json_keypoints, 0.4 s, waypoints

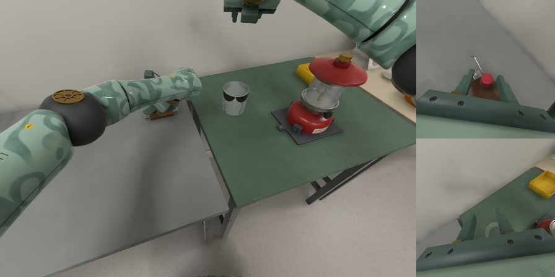R 724 -123 310, 78 -11 -62, -15 -99 -1, 43. L 698 187 40, 31 71 -64, 92 -40 0, 51. Base. Camera 200 -3 457, 63 -3 -78, -4 -100 0
{"right": {"points": [630.6, -109.3, 384.3, 728.8, -91.9, 310.6, 719.2, -154.0, 309.8]}, "left": {"points": [661.2, 102.5, 116.5, 730.3, 173.3, 40.0, 665.4, 201.3, 39.9]}, "base": [0.0, 0.0, 0.000]}

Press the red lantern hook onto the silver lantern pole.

{"right": {"points": [630.1, -108.5, 384.4, 728.6, -92.3, 310.7, 718.2, -154.2, 310.0]}, "left": {"points": [661.5, 101.8, 116.4, 711.6, 180.9, 39.8, 683.3, 192.8, 39.7]}, "base": [0.1, -0.1, 0.000]}
